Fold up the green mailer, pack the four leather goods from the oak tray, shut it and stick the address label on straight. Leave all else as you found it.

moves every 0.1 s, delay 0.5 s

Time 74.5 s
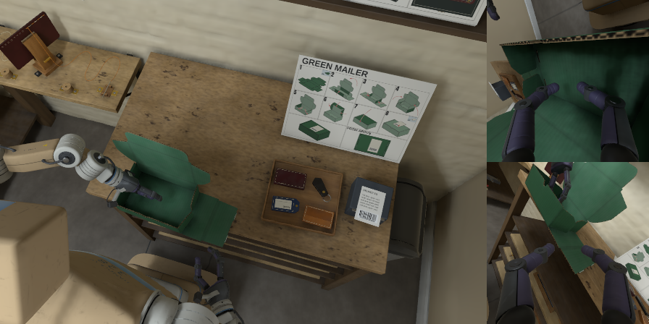C566 R467789299465517592567437538043t500470646i500530646e512731205 L425793346559580486427559534027t500522646i500478647e331725347

Lt500510503
Lt500511503
Lt500512503
R499499500 Lt500513504
Lt500514504
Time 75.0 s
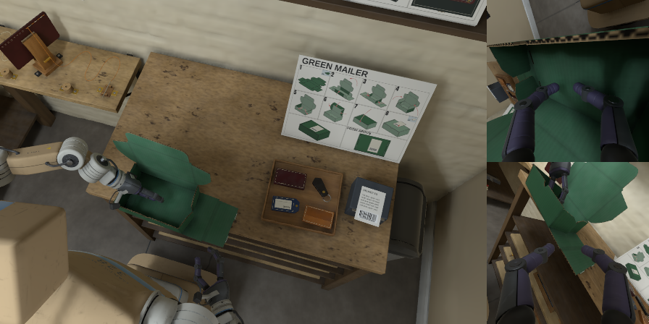C566 R467789299464517592567437538043t500470646i500530646e512731205 L425794346559580486427559535022t500517644i500478647e331726346

R499499500 Lt500515504
Lt500515504
Lt500516504
R499503499 Lt500517504
R499520496 Lt500518504
R499537494 Lt500518504
R500543497 Lt500519505
R501542503499500500500 Lt500519505
R503535509 Lt500520504
R505527515 Lt500520504
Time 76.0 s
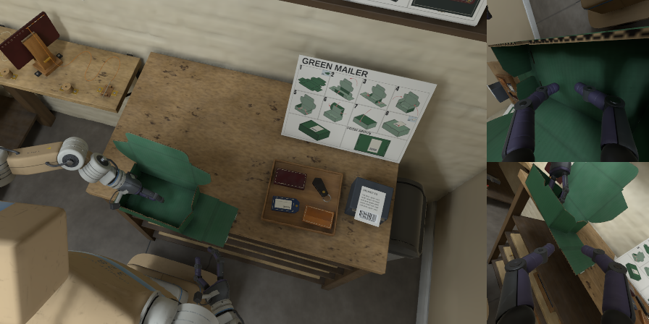C566 R467790299464517592567437538043t500470646i500530646e511733205 L425794346559580486427559535024t500519644i500478647e332726346

R508514521
R508502524
R506488520500500498500 Lt500521504
R503478513501500497500
R500471507501499495500
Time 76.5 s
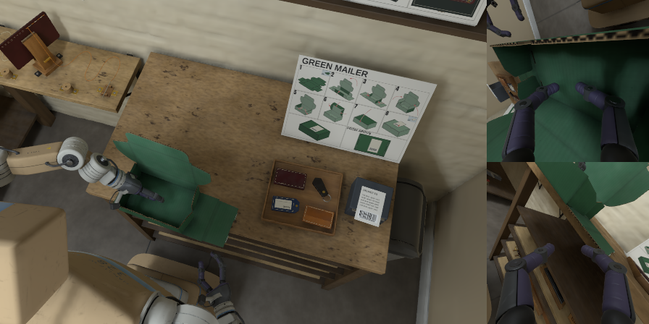C566 R469812301464517592568437538043t500470646i500530646e501745214 L425793346559580486428559535025t500520645i500478647e332726347

R498469504502499494500
R497468505504498492500
R496469508505498488500
R495471513508497482500e516492505
R493474517510495477500e514495509 Lt500521503
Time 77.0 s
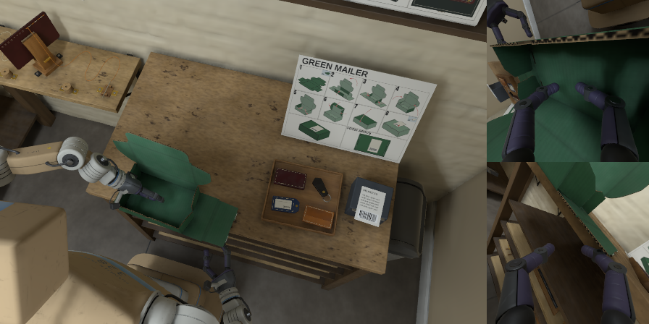C566 R471806310465518592565434538043t500470646i500530646e505744216 L425793346559580486428559535025t500520645i500478647e332726347

R490476521510495475500e510498511
R488478522509495474500
R486480523508496474500i500501501
R485482523507496474500
R483485525505497475500i500502501
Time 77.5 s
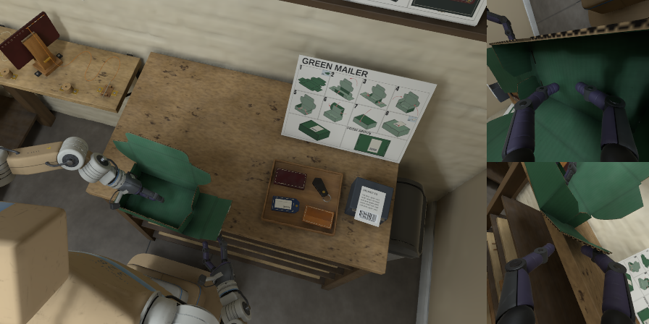C566 R470793314465518592547419534042t500470646i500529646e513738215 L425793346559580486428559535025t500520645i500478647e332726347

R482489525504497476500
R482493523502497479500
R483496521500498482500
R485499517499498484500i500502500
R487500513498497483500 Lt500520504
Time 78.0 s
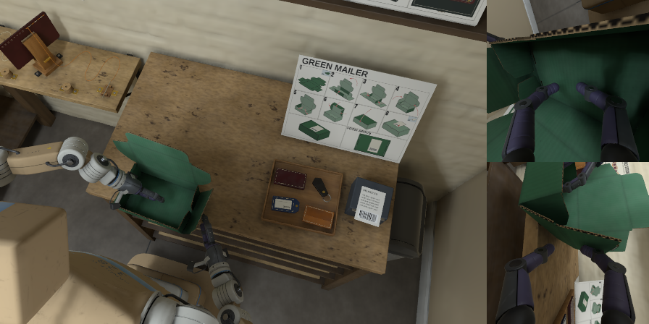C566 R463783328467522592498403523042t500470646i500528647e514741222 L426793346559580486428559535026t500521645i500478647e332726347

R489501507497494478500
R490502504496492473500
R490503502495492471500
R491504501495492471500
R491505500494492472500
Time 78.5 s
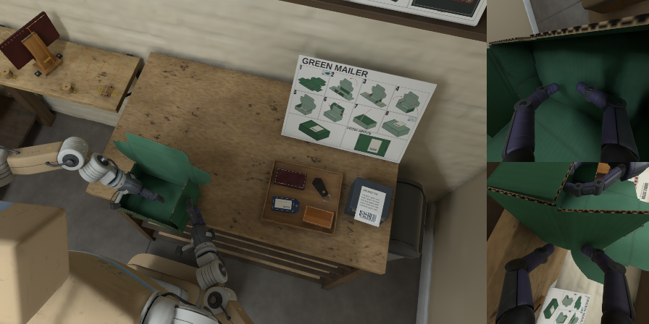C566 R457781337472530591468407521042t500470646i500529646e509747230 L426793346559580486428559535026t500521645i500478647e332726347

R493506500494493474500
R494507499494493474500i500499500
R495508499493494474500i500498500e473512516 Lt500520505
R495509499492494474500e468513521
R496510499490494474500i500498500
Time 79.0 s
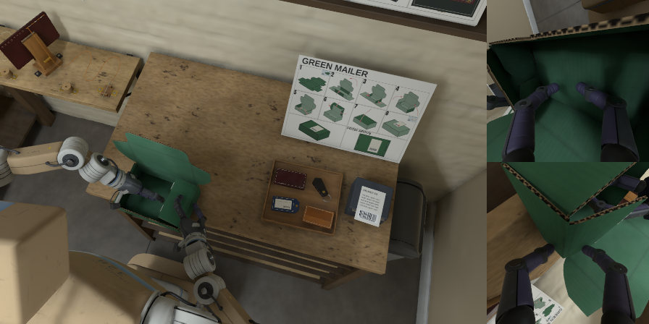C566 R453783339479549585427434520044t500470646i500531647e505751237 L425793346559580486428559535026t500521645i500478647e332726347

R497511498488494474500i500498500 Lt500520504
R497510497488495477500i500497500e451507532
R498507497492497486500
R500504498496500494500i500497500
hold
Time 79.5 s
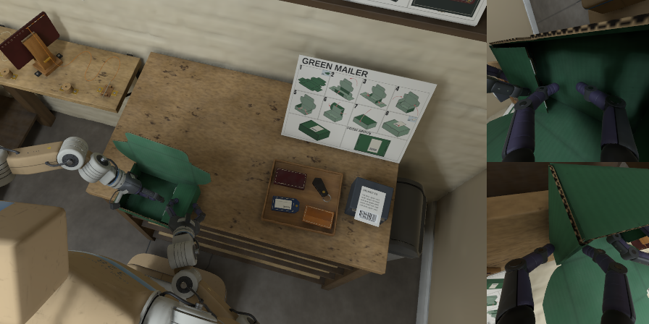C566 R451788339497567575403480514044t500470646i500531647e491757246 L425793346559580486428559535025t500521646i500478647e332726347

R501501499
Lt500520503
hold
R502501500500502500500t500505500
R503503501501507500500i500499500e487502493
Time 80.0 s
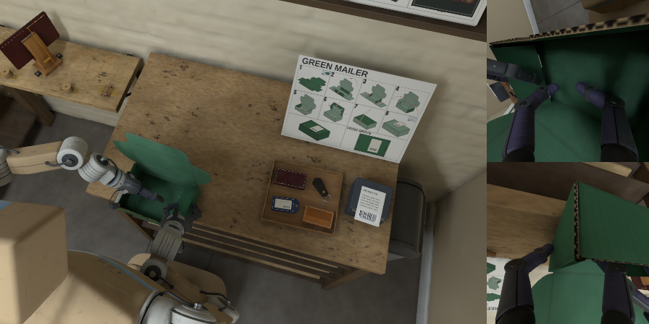C566 R450791338507574567400502509043t500469646i500529647e478758255 L425793346559580486428560535025t500521646i500478647e332726347

R505505501502510500500t500503499i500495499e479502489
R505506501502510500500t500514495i500474491e480502491
R504504500501508500500t500526489i500459481e485501495
R504502500t500528487i500457477e489500496
R502500499500502500500i500471485e492500495 Lt500521504
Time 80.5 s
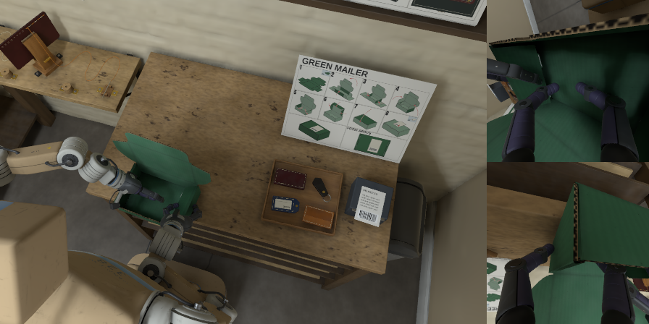C566 R450792339510574566401501513040t500472646i500529647e476758254 L425793346559580486428560535026t500521645i500478647e332726347

R503500498t500525487i500470483e495500494
R503500499t500526487i500469483e497500493
R503499498501500502500t500527486i500469483e501501491
R502498498502500505500t500526487i500474486e507501488
R502498498503500508500i500472485
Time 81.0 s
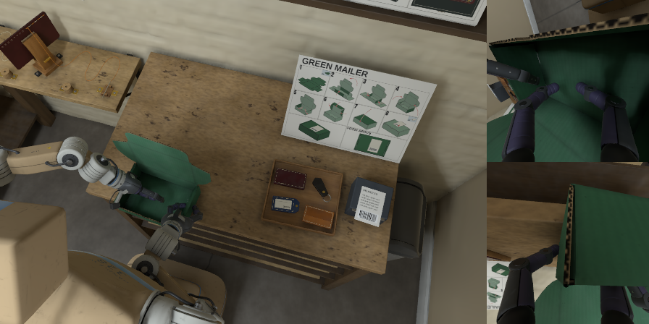C566 R452793339517573566403501523016t500481643i500514642e468759251 L425794346559580486428560535026t500521645i500478647e332726347

R502498498504500511500t500524488
R502499499505500513500t500518491i500477489
R502499499506500514500t500520489i500474485
R502499499506500514500t500522487i500469481
R502499499505500514500t500524486i500467479
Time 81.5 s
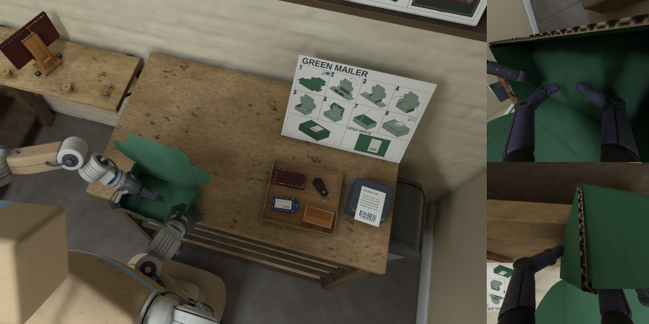C566 R454793339514573567403496524003t500488642i500508641e470759246 L425793346559580486428560535026t500521645i500478647e332726346

R502499499505499514500
R502499499506499515500t500523487i500466478
R501499499505500514500i500465477
R501498499504500512500
R500498499
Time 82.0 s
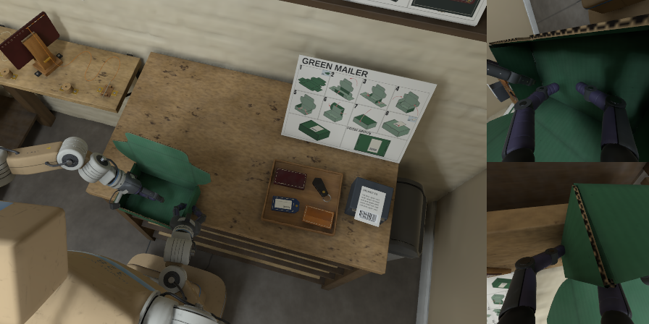C566 R454793338499568573407473523003t500490642i500509643e484757236 L425793346559580486428560535026t500521645i500478647e332726346

Rt500521487i500464474 Lt500520504
hold
hold
hold
hold
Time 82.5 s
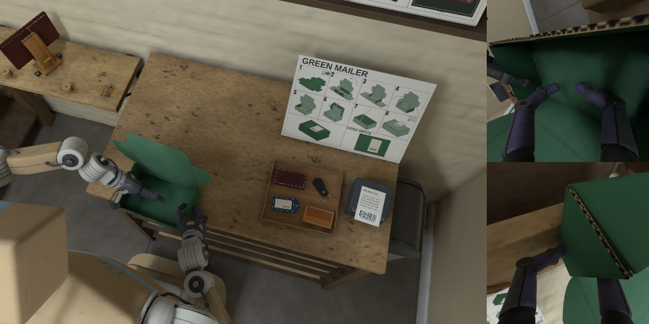C566 R454793338485561578414453520004t500491642i500511645e492755231 L425793346559580486428559535026t500521645i500478647e332726347

R500497499
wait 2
L502495498500500499500
L508484497501500498500
R499497499499500497500 L514476498501500497500e505492506
R499498499497500493500 L518474498501500496500t500508500e508491506
R498498499497500491500t500520488i500463473 L524473499502500494500t500499499e511493505
R498499499497501491500 L529474500502500493500t500490499
R497499499497501491500 L532474500502501492500t500486498
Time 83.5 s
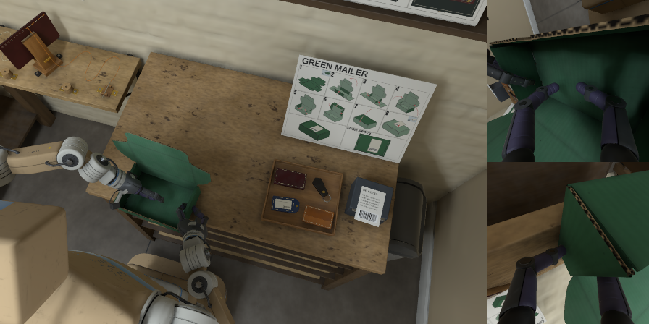C566 R454793338484560578414452519004t500491642i500511645e493755231 L426792346560579486428560535032t500528647i500478647e332726347

R498499499497500490500 L533476501503501492500t500488498
R498499499496500490500 L533479500503500492500t500493499
R498499499496501490500 L532484498502500494500
R498500500496501490500 L528495495501500496500t500498500
R499500500497500490500 L524504493
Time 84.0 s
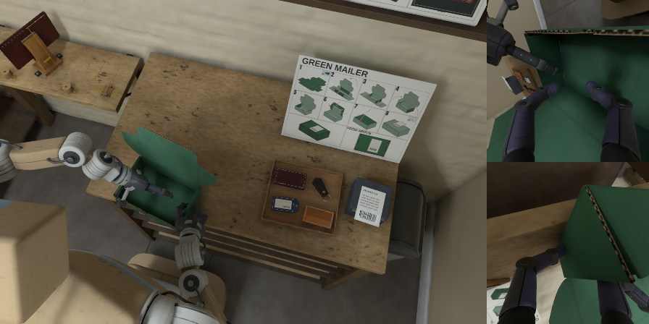C566 R454793338493565575409465522003t500491642i500510644e486757234 L438779346566574488434565537038t500533648i500478647e339722349

R499499500497500490500t500521488i500465475 L515510493
R498500499496500490500t500519490i500468479 L505510497
R497500499496500490500t500515493i500475485e471500514 L499511499
R498500499496500490500t500518491i500471482e469499509 L498510499
Rt500522488i500468479 Lt500504501
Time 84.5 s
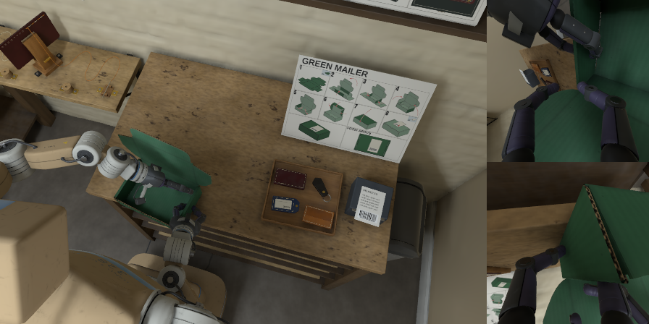C566 R454793339504571571404483523003t500490642i500509643e476759241 L455773345573567490441571539028t500523646i500478647e350723348

R499500499499501497500t500524486i500467477 L500505498t500507502
Rt500526485i500465476 Lt500510503
L500503497t500512504
Lt500514504
Rt500525486i500466477 Lt500515504
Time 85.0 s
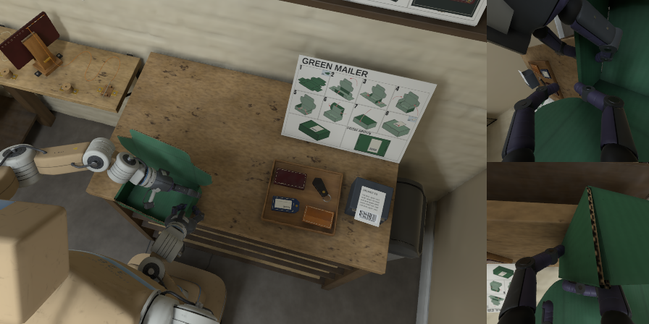C566 R454793338516573566403500524003t500489643i500508643e465759246 L457777345574567490441571539021t500516644i500478647e351725346

Rt500519490i500472484 Lt500516504
Rt500514494i500480490 Lt500516505
Rt500508497i500487495 Lt500517505
Rt500506498i500492497 Lt500518505
Rt500504499i500495498 Lt500519505
